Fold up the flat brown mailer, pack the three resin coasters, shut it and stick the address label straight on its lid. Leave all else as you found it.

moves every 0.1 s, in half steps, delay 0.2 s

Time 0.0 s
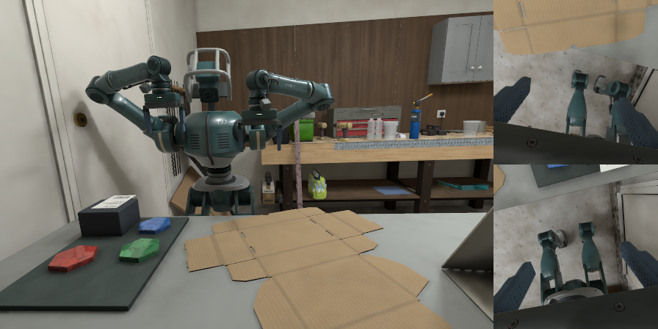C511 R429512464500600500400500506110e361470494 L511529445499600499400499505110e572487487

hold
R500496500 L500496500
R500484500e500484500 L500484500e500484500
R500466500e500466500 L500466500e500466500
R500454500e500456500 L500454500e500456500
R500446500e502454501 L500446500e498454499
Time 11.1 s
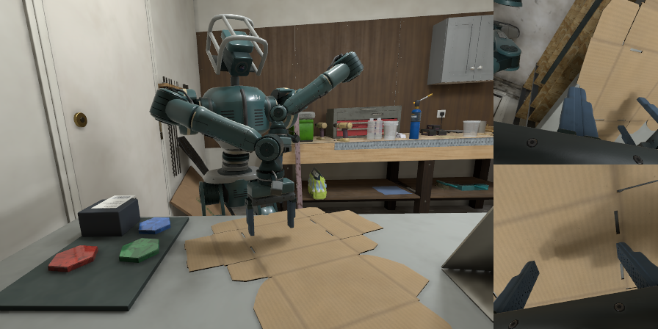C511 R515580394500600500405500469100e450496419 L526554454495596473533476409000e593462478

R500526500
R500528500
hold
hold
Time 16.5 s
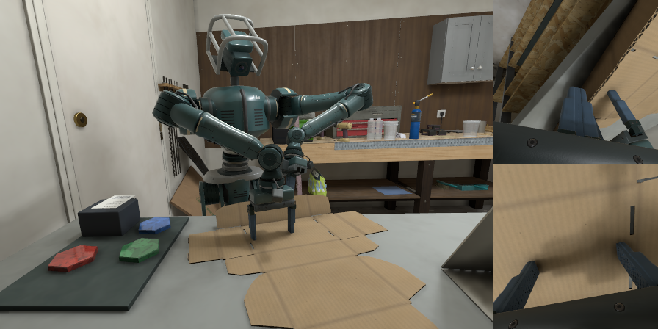C511 R515582401499600498405499470100e450494419 L538572445482588456538465415012e611490488

L602534536501500498519e551538634
L572514504
L540494477
L516492476
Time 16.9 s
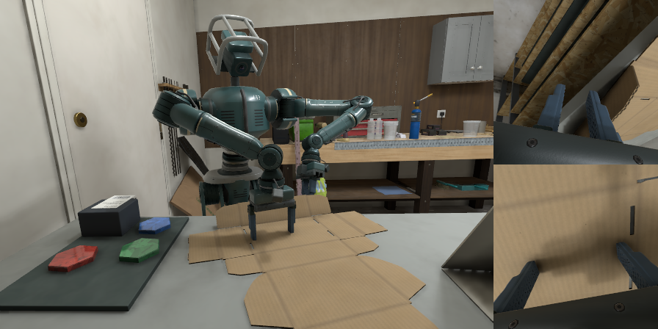C511 R515582401499600498405499470100e450494419 L555577451483588456538465414035e622498513

hold
hold
hold
L498492478500500500515
L493486458500500500529
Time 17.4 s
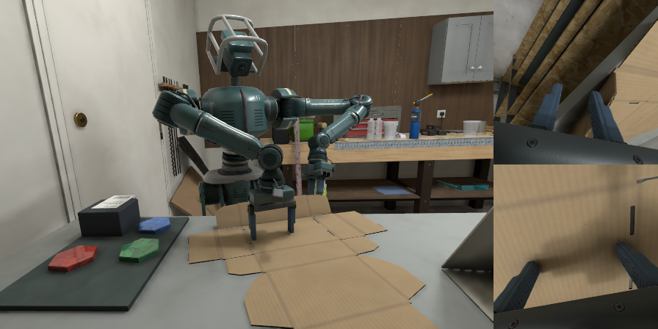C511 R515582401499600498405499470100e450494419 L557576448483588456537465414035e622496513

L476488453
L457490458
L445494466504502502500
L440500473507504503484e470494431
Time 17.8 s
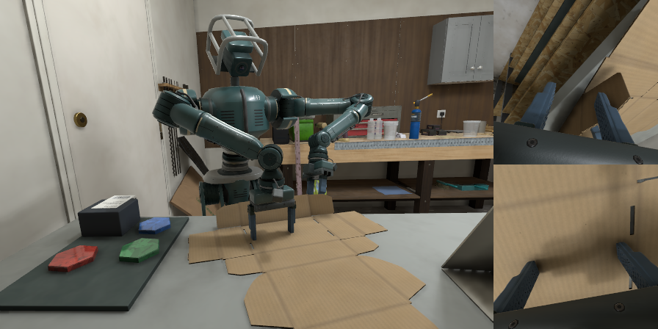C511 R515582401499600498405499470100e450494419 L554573440483588456538465414060e619495503

L446502480516506504500
L455502483523508507469
L466504484527508509500
L474504485527510509471
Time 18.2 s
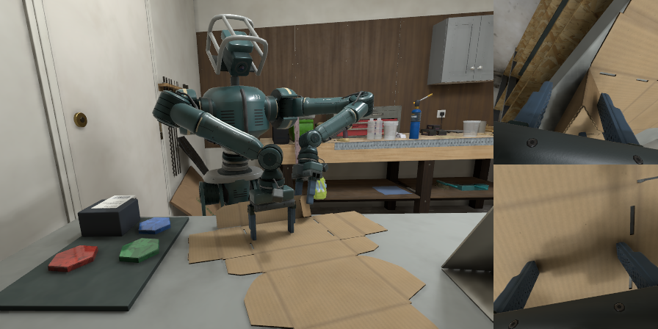C511 R515582401499600498405499470100e450494419 L541573435479592467535476410045e612493489

L481502488528510510500
L488500488528510510490
L491502496521508507490
L493502501513504505497
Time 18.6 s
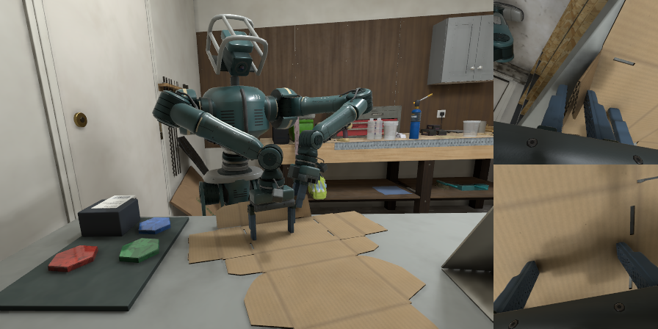C511 R515582401499600498405499469100e450494419 L537573432472595486531495405020e607492483

L496496505504500502500
L501484509496498498516
L509460504494498500500
L522446494493500497522e516466524
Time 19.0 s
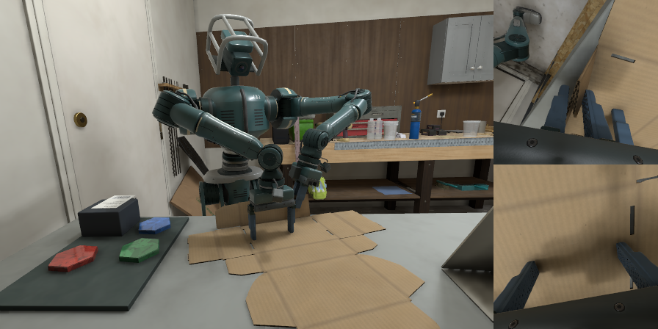C511 R515582402499600498405499469100e450494419 L536572432470595492528501404023e607492482

L536442476494516493500e507466514
L548444462496536488527
L557454446497550486500
L558472439495560487500
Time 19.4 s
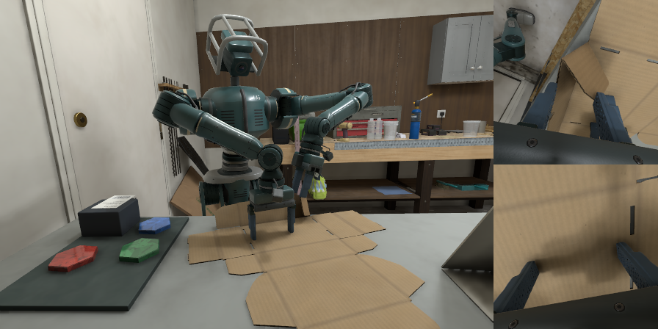C511 R515582402499600498405499469100e450494419 L542560430473596490520495402054e608485485

L557486435491572485500
L555496434489582485500
L556506428489588485500
L557514424489588485500
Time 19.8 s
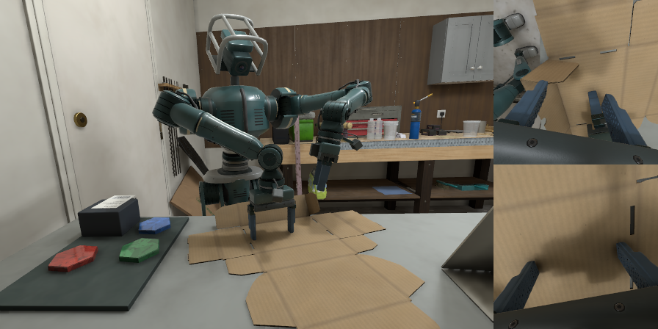C511 R515582402499600498405499469100e450494419 L556554415481598497463490407070e604486480

L556520428489586485500e460512462
L550530436488580486500
L543558449489570491500
L532588464493554495500
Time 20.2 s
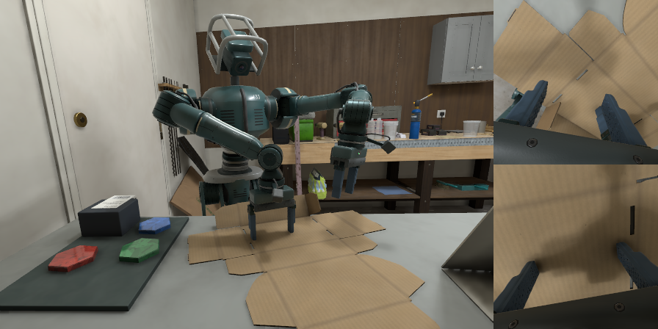C511 R515582402499600498405499469100e450494419 L567558400490599499415491448070e596490471

L519602480497530497500
L508602490
L502576496
L501550498498500499500
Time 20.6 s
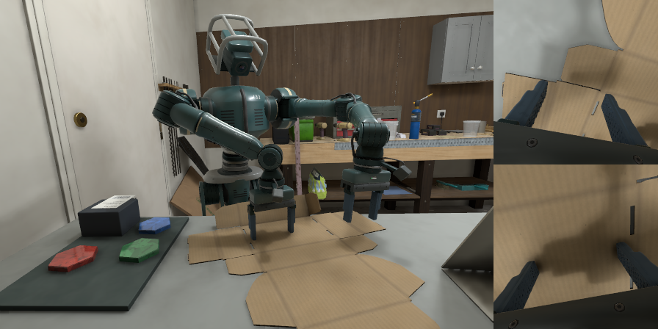C511 R515582402499600498405499469100e450494419 L572575396491600499405491471070e590502467

L501524498
hold
hold
L491514496
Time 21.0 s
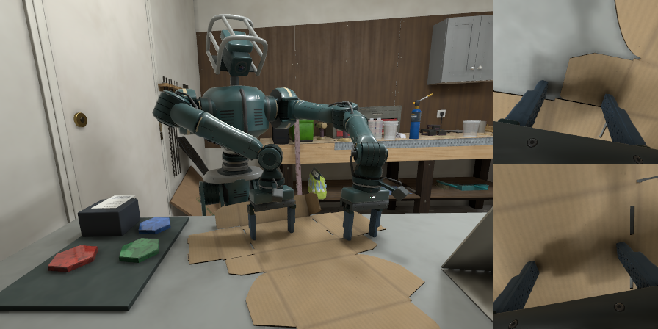C511 R515582402499600498405499469100e450494419 L572582395493600498404493471070e588505467

L483508493
L478506491
L475506492
L483502495
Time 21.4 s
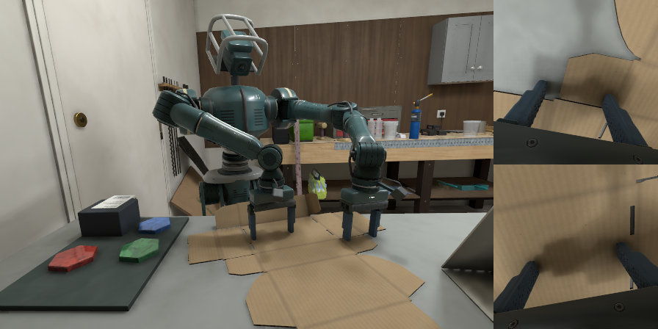C511 R515582402499600498405499469100e450494419 L571582395494600498405494471071e587505466

L490498498
L496488498499500508500
L499478497498500510500
L493468495496500509500
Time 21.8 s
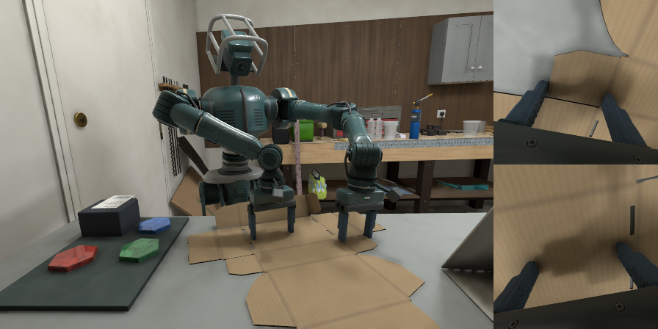C511 R515582402499600498405499469100e450494419 L568581394492600498404492472070e587504466

L487462495496500509494
L485460494498500510500
L482464492498500510491
L472470489498500510500
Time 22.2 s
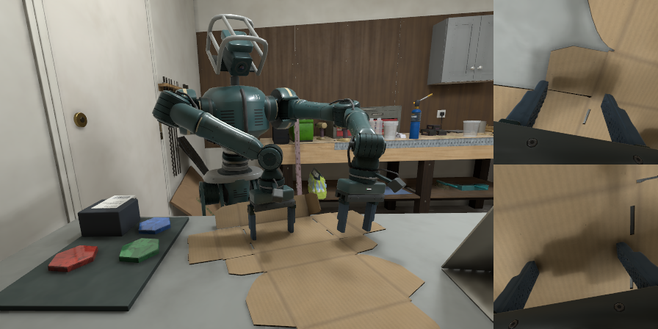C511 R515582402499600498405499469100e450494419 L566572394484599495406483472064e590501468

L464480487497500512492
L456496486496500516500
L452508485495500517496
L457516484495500517500
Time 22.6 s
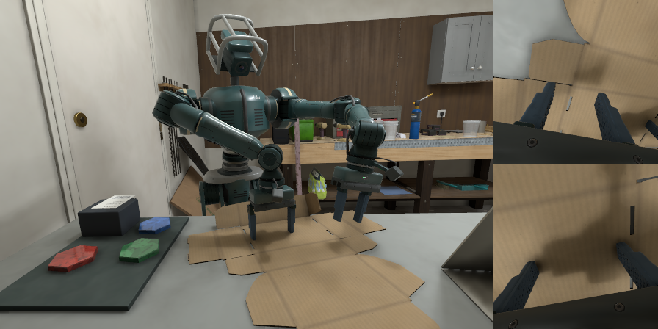C511 R515582402499600498405499469100e450494419 L559567392476597493407475472048e590501467

L462520487495500517500
L466524488496500516500
L468528489496500514500
L476530490497500507500
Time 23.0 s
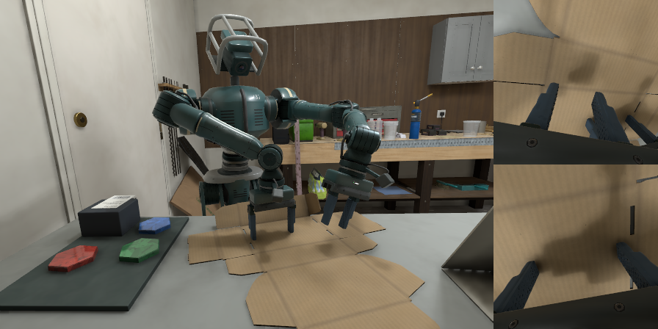C511 R515582402499600498405499469100e450494419 L549571389463592489412461474044e587506466

L485532494
L493526497
L499516497
L503508497
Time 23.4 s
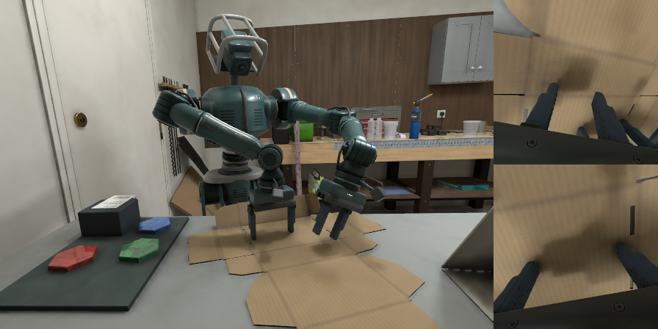C511 R515582402499600498405499469100e450494419 L545577388460591488413458474044e584510465

hold
hold
hold
R498520504 L526490495507504477526
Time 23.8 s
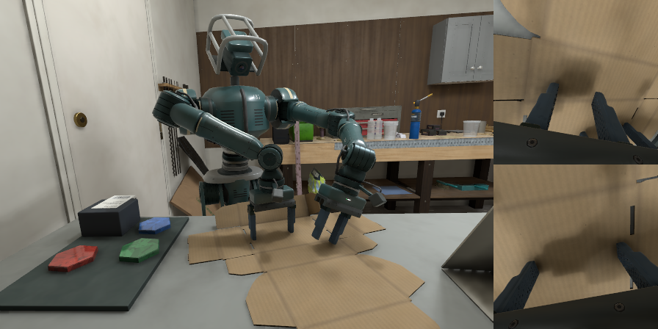C511 R515582402499600498405499469100e450494419 L545578387460591488413458474044e584511465

R498522504 L556476495515506454500
R498524504 L579472498513506453500
R498526504 L595484505510504465500
L590518511506502481500
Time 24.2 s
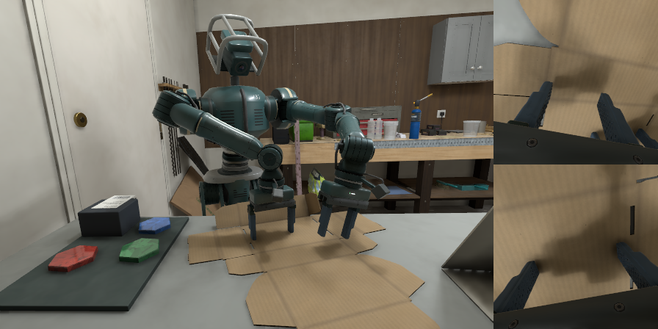C511 R515582402499600498405499469100e450494419 L558573388486599496404486476070e579504461

L574548514
L542554509
L513540501
L500520496
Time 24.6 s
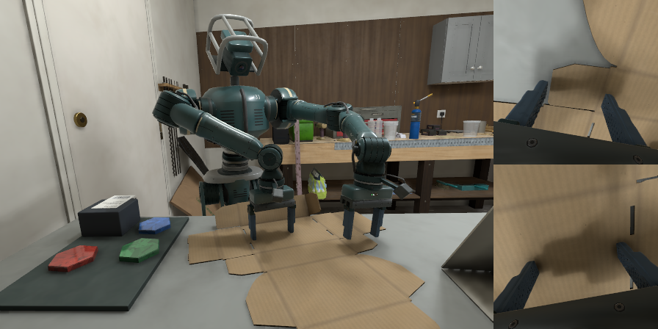C511 R515582402499600498405499469100e450494419 L571581390492600498403491476070e582507463

L499514497
hold
hold
L488510497
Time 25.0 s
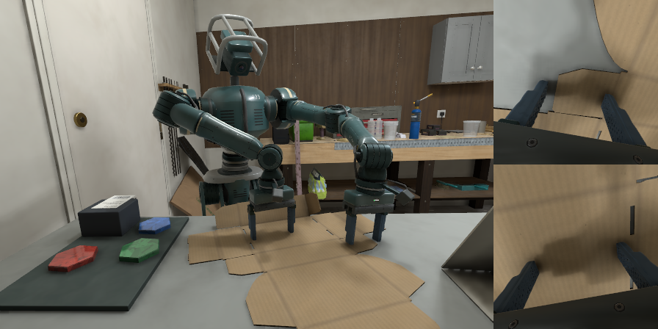C511 R515582402499600498405499469100e450494419 L571582390493600498403492476070e581507463

L478508500
L473508497e498496499
L476506496e493496495
L480504496
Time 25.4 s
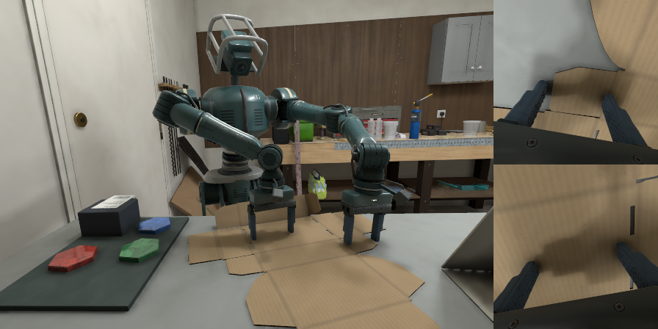C511 R515582402499600498405499469100e450494419 L569582390493600498403493476071e581506463

L486498496
L486488496499500508500
L486478496497500512500
L481468494498502514500
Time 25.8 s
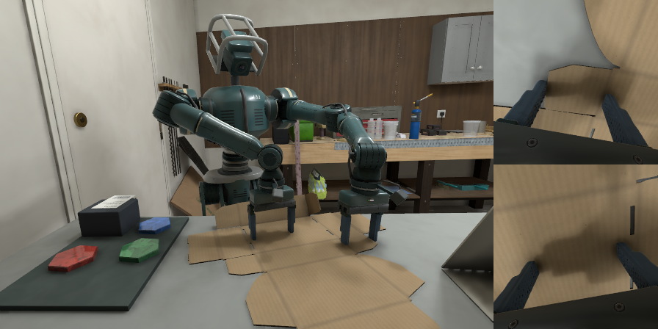C511 R515582402499600498405499469100e450494419 L569581390492600498403492476072e581505463

L474462494498502514492
L471460492497500512500
L465462490497500512484
L453474489498502516500
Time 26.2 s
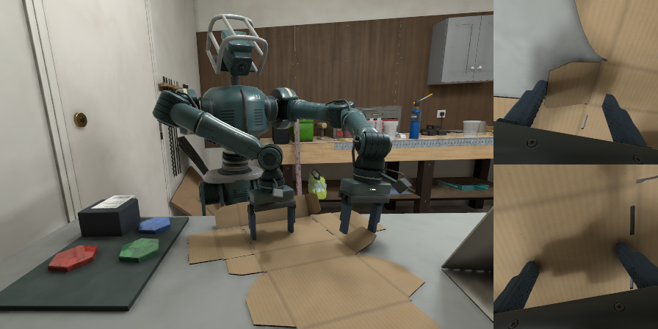C511 R515582402499600498405499469100e450494419 L566571389485599496404484476061e585502464

L449484487497502518491
L452496486497500518500
L450506484497500518496
L456516486497500518500
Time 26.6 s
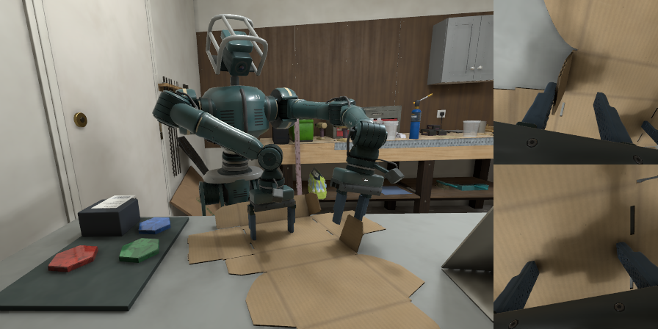C511 R515582402499600498405499469100e450494419 L557568388475597494406474477049e584502463

L460520488496500520500
L466526488495500517500
L470530490496500514500
L477532493
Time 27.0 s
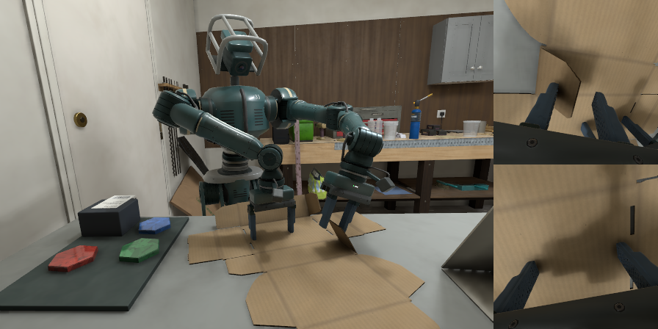C511 R515582402499600498405499469100e450494419 L548571385462592491411461478045e581507463

L485532494
L492526494
L497518497
hold
